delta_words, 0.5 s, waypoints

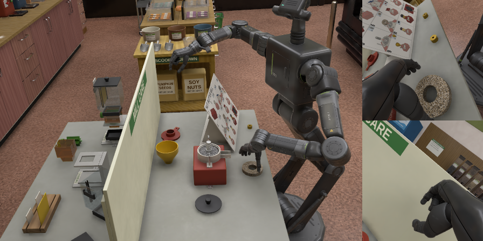R -83 772 1873, -46 87 -20, -80 -50 -34, 22, tips 15 21 124, 15 73 125, 7 43 74, -10 40 66, -22 39 60. L 270 1086 1439, 0 100 0, 21 0 -98, 96, tips 15 20 119, 21 -114 119, 4 -115 121, -12 -115 117, -28 -109 99. Base. Camera 1133, -3 50 86, 100 7 0

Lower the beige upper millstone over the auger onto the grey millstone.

R right 0 open 1t500500500i500500500m500500500r500500499l500500500 L left 1 down 32 near 1 tipaway 0t500500500i500500501m500500500r500500501l499497497 B500500500
